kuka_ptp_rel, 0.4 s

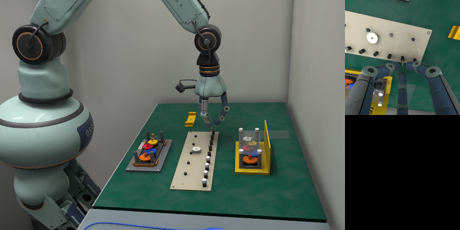R joints 7 37 102 2 34 -71, 486 -65 69, 0 0 -100, 47 88 0, 15, tips 0 -16 146, 13 8 147, -13 7 146. Torso joints 291. Base. Camera 426 -980 475, -6 92 -38, 100 3 -8

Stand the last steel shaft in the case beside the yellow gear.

PTP_REL {A1 0.03, A2 0.46, A3 -0.13, A4 0.03, A5 -0.32, A6 -0.06}
GRIP(15.1)
